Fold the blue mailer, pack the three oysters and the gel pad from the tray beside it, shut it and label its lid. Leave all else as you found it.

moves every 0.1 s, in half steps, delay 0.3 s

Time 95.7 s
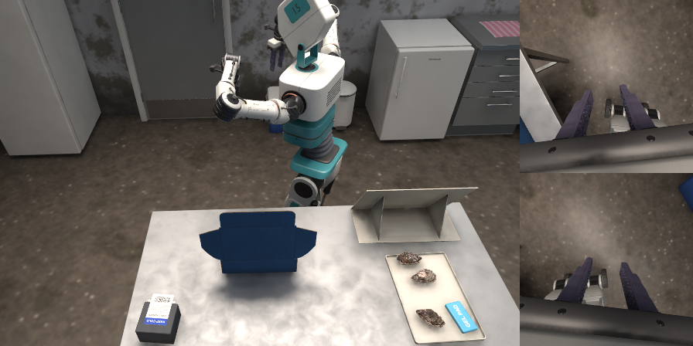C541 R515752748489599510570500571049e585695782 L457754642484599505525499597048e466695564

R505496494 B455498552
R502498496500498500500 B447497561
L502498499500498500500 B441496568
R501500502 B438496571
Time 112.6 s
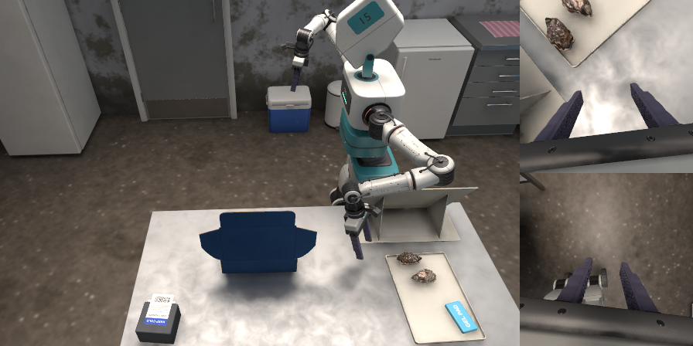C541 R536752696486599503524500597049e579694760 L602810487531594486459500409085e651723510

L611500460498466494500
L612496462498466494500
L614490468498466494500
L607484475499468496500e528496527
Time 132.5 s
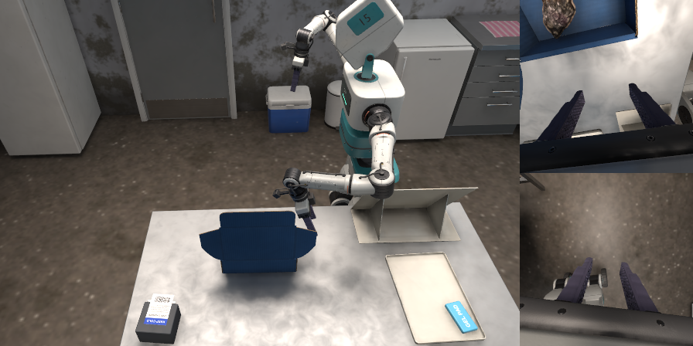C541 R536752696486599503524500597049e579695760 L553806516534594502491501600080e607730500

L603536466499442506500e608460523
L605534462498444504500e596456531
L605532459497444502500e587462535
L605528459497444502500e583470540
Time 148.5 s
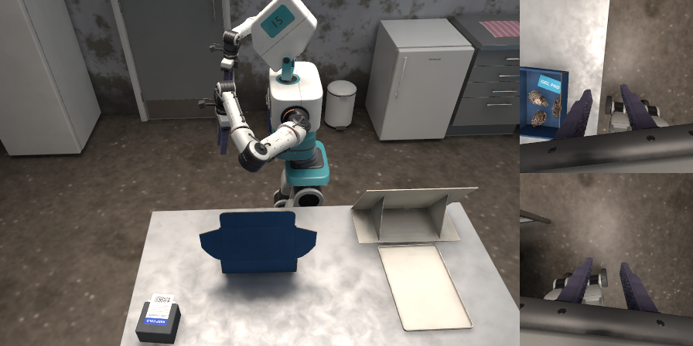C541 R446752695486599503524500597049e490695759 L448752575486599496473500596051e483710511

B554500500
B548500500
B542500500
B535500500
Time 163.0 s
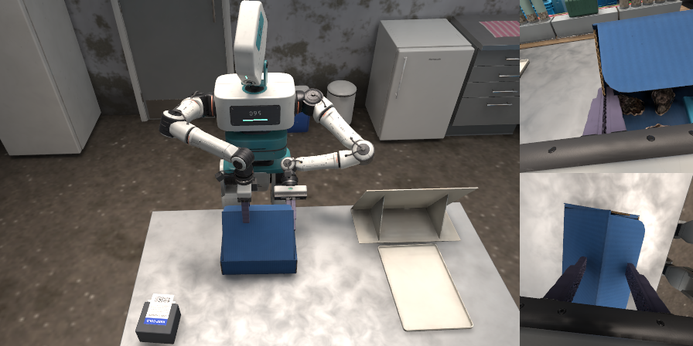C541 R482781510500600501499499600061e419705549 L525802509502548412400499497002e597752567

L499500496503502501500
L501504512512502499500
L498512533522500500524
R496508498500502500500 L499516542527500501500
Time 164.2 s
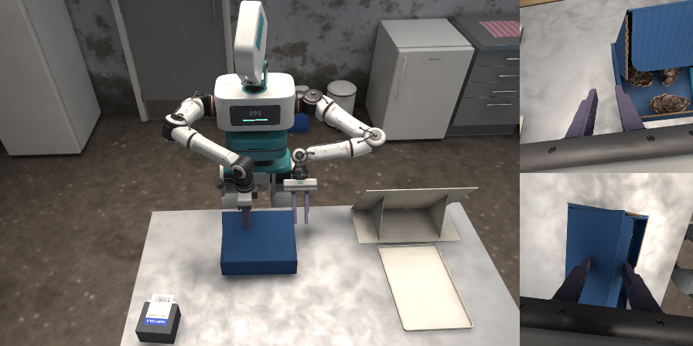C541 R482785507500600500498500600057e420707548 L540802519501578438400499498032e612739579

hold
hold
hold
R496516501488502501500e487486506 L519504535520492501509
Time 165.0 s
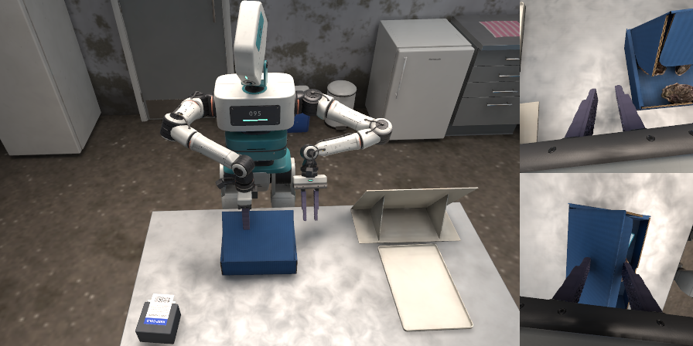C541 R482788507500600491498509600056e417704549 L546802527503587452400499492032e615736582

R496546522466500499500 L514472587542476508500
R495544521467500498500 L507482556527484504500
R495544518468500500500
R496544515471500500500 L501500502
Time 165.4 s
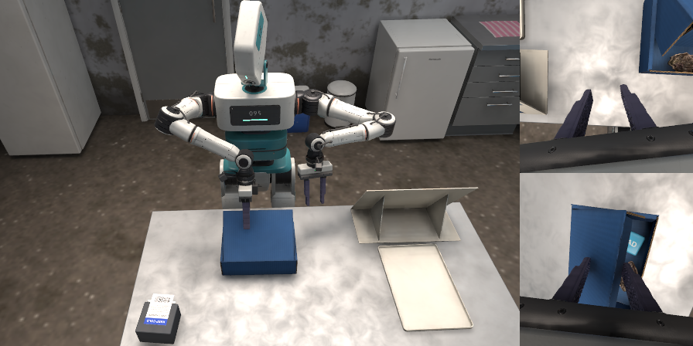C541 R481796512500593464498536593057e416700551 L551797547504598482403499475050e618731586

R497540514478500500510e531518489
R496528519507500500500e511504498
R495516525540502502520e483494504
R498508526556502500500
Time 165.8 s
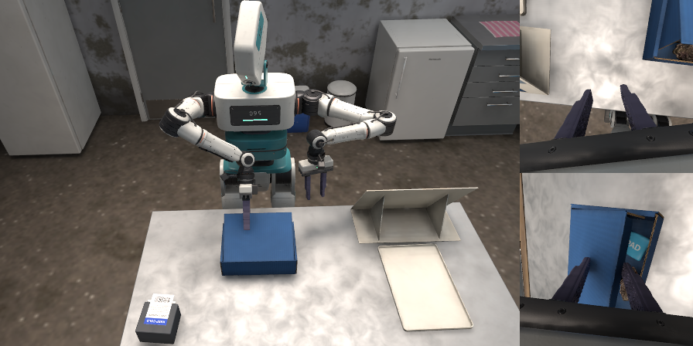C541 R481804515501582443499557582057e422702549 L551796549504599486404500472050e618731586

R500504522558500499511
R502510521553500500500
R502516518548500499500
R502524513533498499500
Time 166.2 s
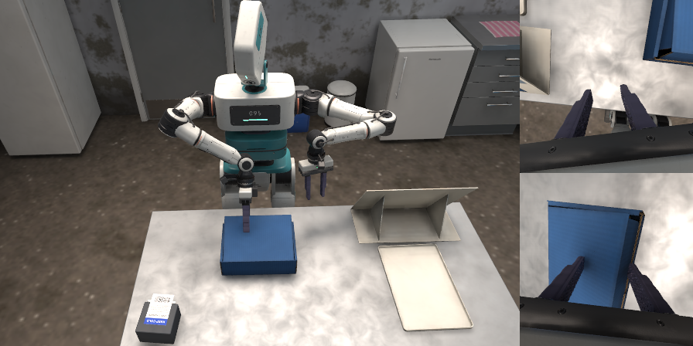C541 R481806520500597474499526597085e417703549 L551796549504599486404500472050e618731586

R501530509517498500500
R502530506507500500500
R499518503
R499478503
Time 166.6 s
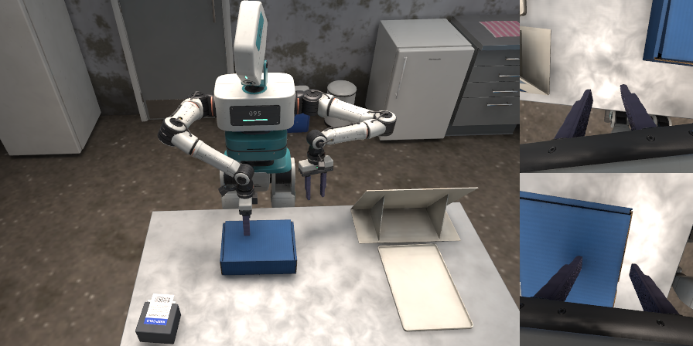C541 R481811522500600499498501600085e417711547 L551796549504599486404500472050e618731586

R498442504503498501496
R485428506501488502500
R465442516499474503486 L500498500
R443468527501458504500
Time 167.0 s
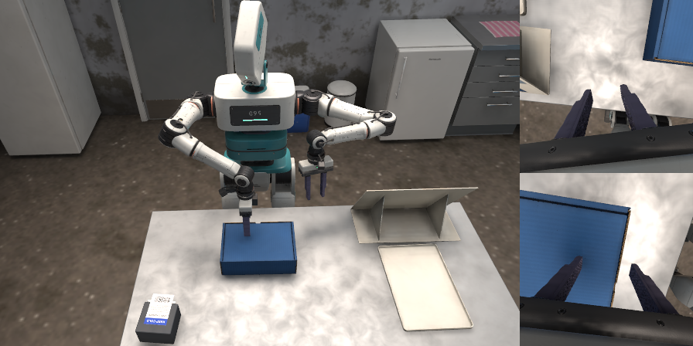C541 R481804523500600500497500600085e416709548 L551796549504599487404500472050e618731586

R426486536499444506485e438480526
R416494540499438506500
R416494540497436507490
R416496540497436507500
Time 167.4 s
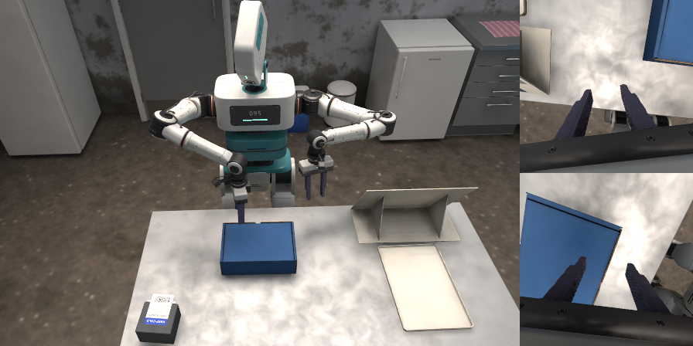C541 R469798528497600498468501595061e405704552 L551796549504599486404500472050e618731586

R416496540497438507500
R416496540497438507500e423498557
R416494540495438506500
R416494540495438506500
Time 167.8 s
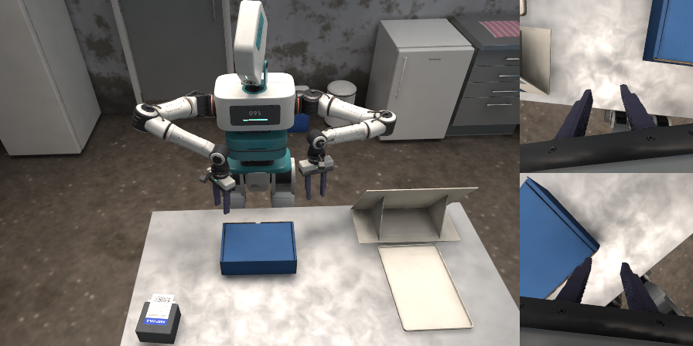C541 R451797537495600493428501569051e387703562 L551796549504599486404500472050e618731586

R422496539496442505500
R453498523498464504500
R486498507499488503500
R500500500501498502500
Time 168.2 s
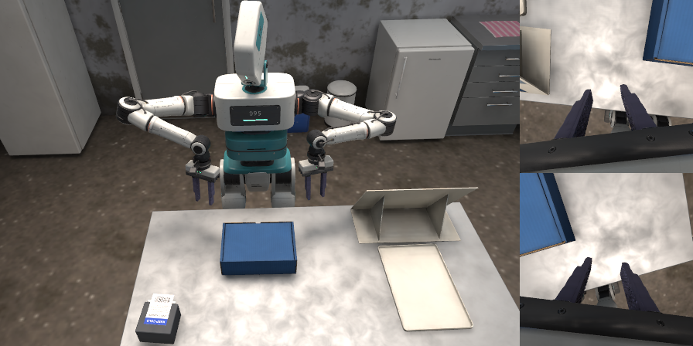C541 R433796546497599487405501530051e368706580 L551796549504599486404500472050e618731586

hold
hold
hold
hold
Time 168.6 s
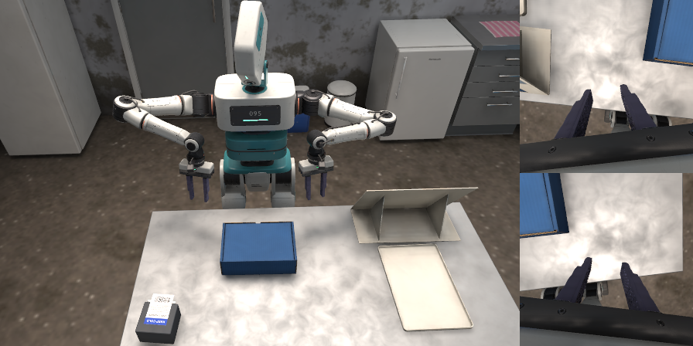C541 R431796547497599486403500524051e366708582 L551796549504599486404500472050e618731586

R493508454497522485495
R483514408493544468492
R475518386487550460500e464560539
R474518384482548459488
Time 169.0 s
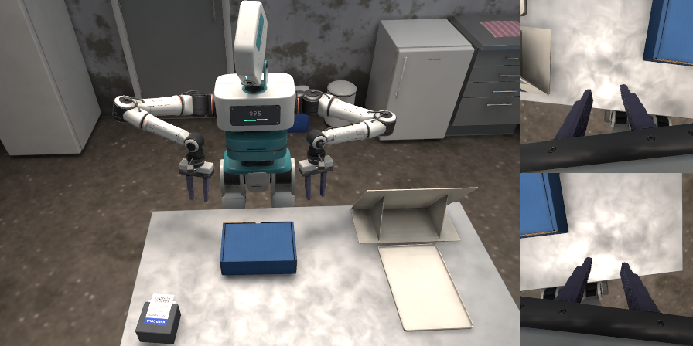C541 R431796543500599486405504530051e365709583 L551796549504599486404500472050e618731586

R472518381479546459500
R471516377473542458496
R467516374467538459500
R464514372463536460496
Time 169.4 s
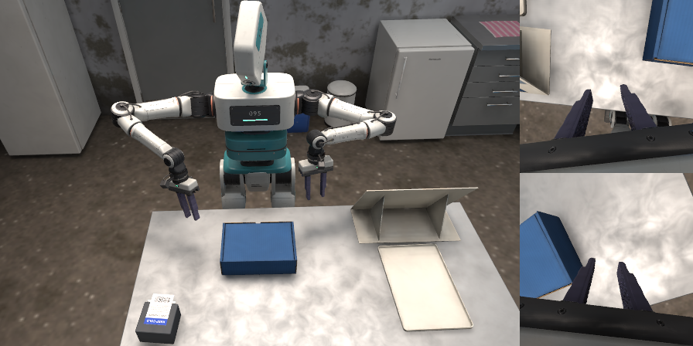C541 R425800519522593471427535559039e359720590 L551796549504599486404500472050e618731586

R462510371460532459500e503524491
R458508371456530460500e507528478
R456504372452528462500e518536463 Le499490503
R451500376451526463500e528542449
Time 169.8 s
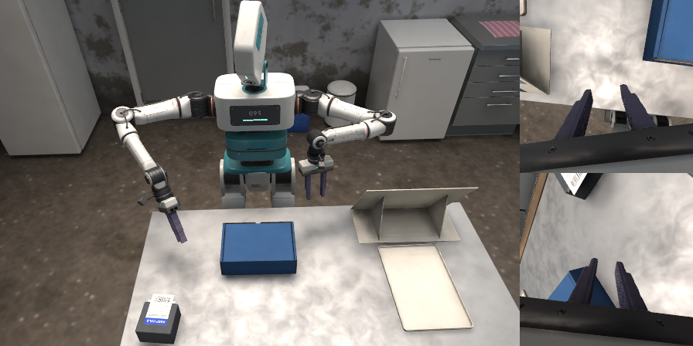C541 R418804491536573443460568561031e358726590 L551796549504599486404500472050e618731586

R447490376447526466500e538554442
R445486385451526471500
R466492429469518483500
R488496475
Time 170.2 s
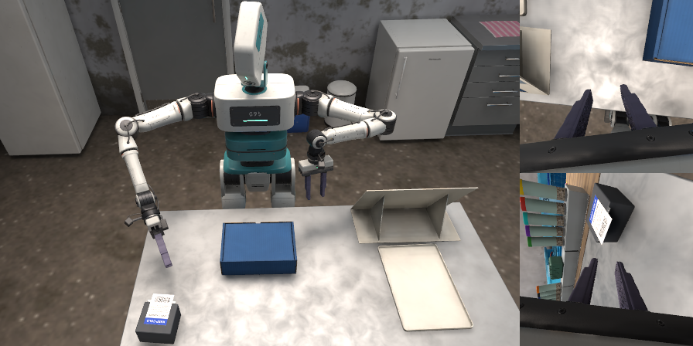C541 R408804464538537415492593537031e364735580 L551796549504599486404500472050e618730586

hold
hold
R505518489
R508536480
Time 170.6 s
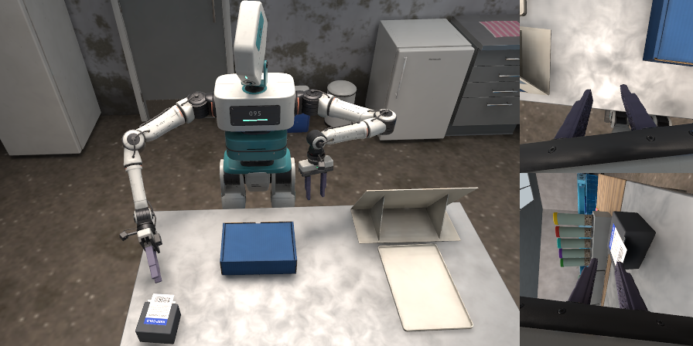C541 R404803455533522408502597524031e369741575 L551796549504599486404500472050e618729586

R513548467
R514550457500500500494
R515532461
R510510472500500500482
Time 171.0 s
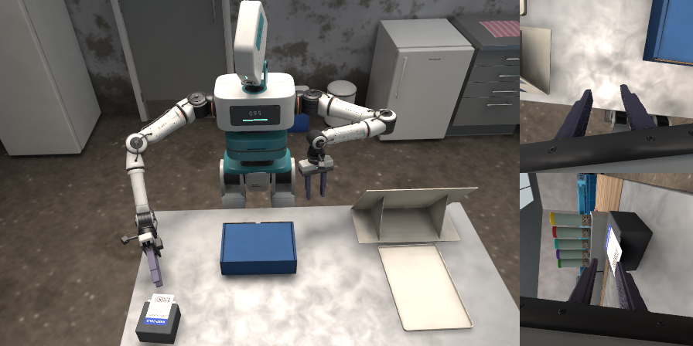C541 R405809451533522408502597524031e374746570 L551796549504599486404500472050e618729586

R504498485
R501494494
R499494498500502500500
hold
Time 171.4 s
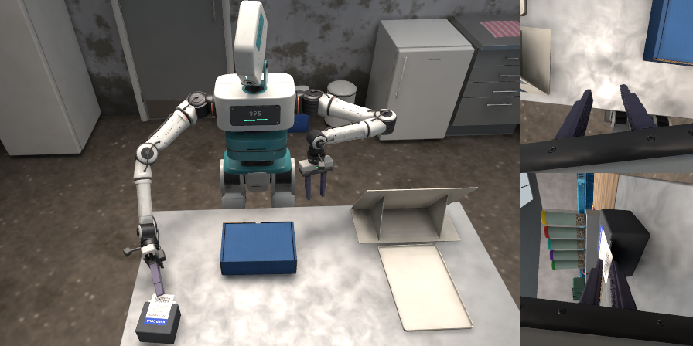C541 R408813445534522409502597524013e382750564 L551796549504599486404500472050e618729586

hold
R500500500500500500486
R500500500
hold
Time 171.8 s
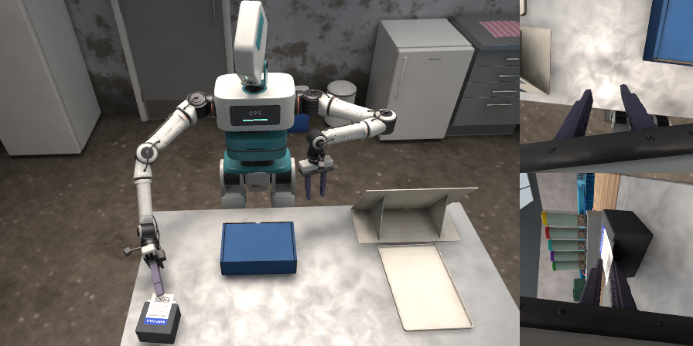C541 R408812444533522408502597524013e382750564 L551796549504599486404500472050e618729586

hold
hold
hold
R500492517
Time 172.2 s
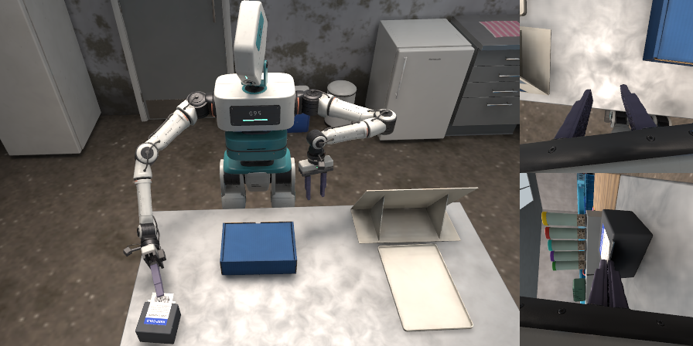C541 R408812444533522408502597524000e382750564 L551796549504599486404500472050e618729586

R503482532
R502464535
R503446525
R502430518
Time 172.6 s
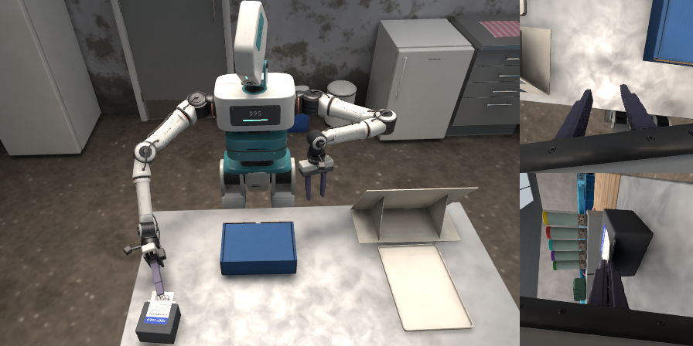C541 R408811448533522408502597524000e377748567 L551796549504599486404500472050e618729586

R508420519e464452532
R524432525502496499500e470460530
R545458534504492499500e478472525
R570480549507490500500
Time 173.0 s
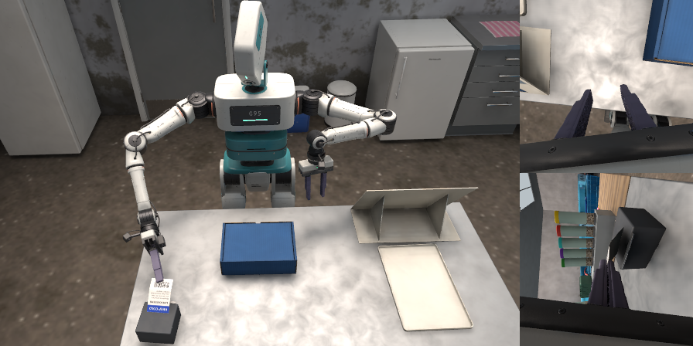C541 R408796453533522408502597524000e369740575 L551796549504599486404500472050e618729586

R592494561509488499500
R603498565510488500500
R601498567510490500500
R600496568512492499500
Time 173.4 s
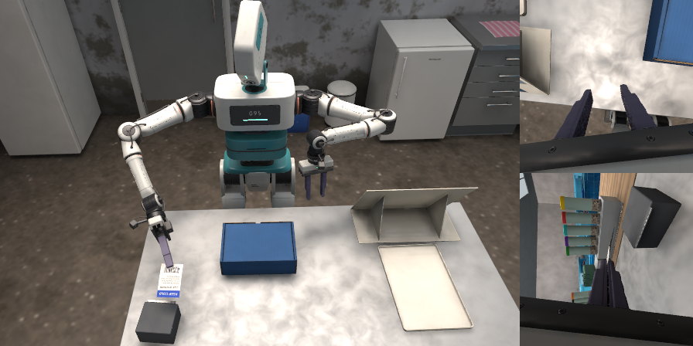C541 R423790463539527412501596529000e365734579 L551796549504599486404500472050e618729586

R598496566512494499500e515470480
R597494564513496501500e521474474
R597496567513498501500 L494500495500498500494e497508492
R597494567513500501500 L465504470501480502500e467510448
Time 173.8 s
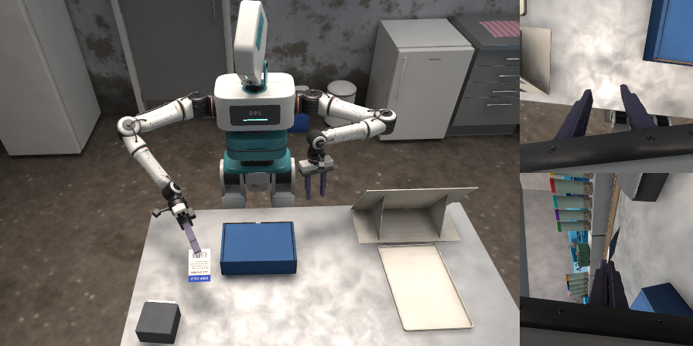C541 R445789478544533417499593537000e367726575 L551796549504599486404500472050e618729586

R596496565513500501500 L434506443504462502488e434508407
R593492562512502499500 L418502430504454502500
R592492563512504499500 L417504431505452504488
R585496561510504500500 L418504430503450505500
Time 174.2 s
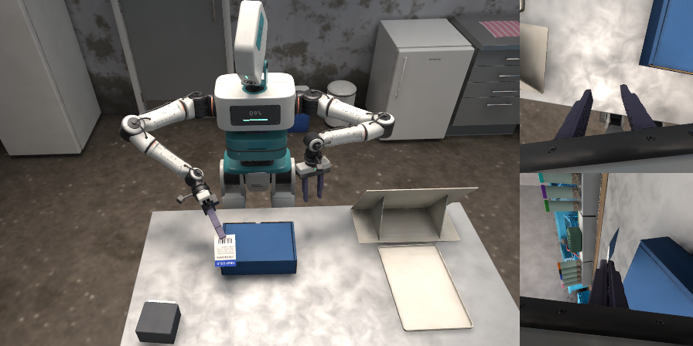C541 R466788492544542420498589545000e376720566 L544796543505599489409500459044e611730576

R573510554508504502500 L417504428503452505494
R544554543 L417506428502452503500
R516590535502500499500 L417506428501452504496
R502580528 L417504428499452506500
